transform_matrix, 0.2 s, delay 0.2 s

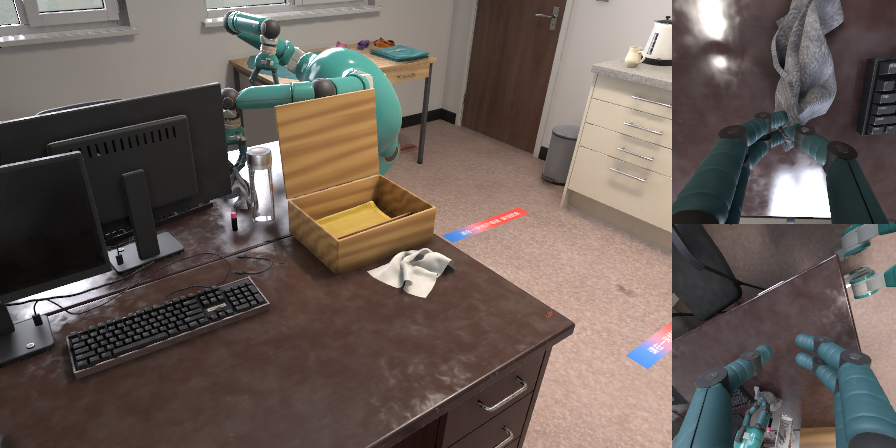R 396 14 241, 20 0 -98, -91 38 -18, 25, tips 0 -22 146, 12 21 147, -12 21 147. L 647 275 87, 1 0 -100, 100 0 1, 0, tips 0 8 145, 12 -3 146, -12 -3 147. Base. Camera 1264 1796 810, -48 -71 -51, -83 56 1
right matrix: -0.372 -0.907 0.197 0.396 -0.925 0.379 0.000 0.014 -0.075 -0.182 -0.980 0.241; gripper: 0.025; thumb: 0.000 -0.022 0.146; index: 0.012 0.021 0.147; middle: -0.012 0.021 0.147
left matrix: 0.004 1.000 0.006 0.647 1.000 -0.004 -0.001 0.275 -0.001 0.006 -1.000 0.087; gripper: 0.000; thumb: 0.000 0.008 0.145; index: 0.012 -0.003 0.146; middle: -0.012 -0.003 0.147
base: 0.000 0.000 0.000

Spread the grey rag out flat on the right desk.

right matrix: -0.372 -0.907 0.197 0.395 -0.925 0.379 0.000 0.014 -0.075 -0.182 -0.980 0.241; thumb: 0.000 -0.021 0.146; middle: -0.012 0.020 0.147
left matrix: 0.004 1.000 0.003 0.632 1.000 -0.004 -0.002 0.252 -0.002 0.003 -1.000 0.127; thumb: 0.000 -0.007 0.138; index: 0.012 0.008 0.140; middle: -0.012 0.009 0.141
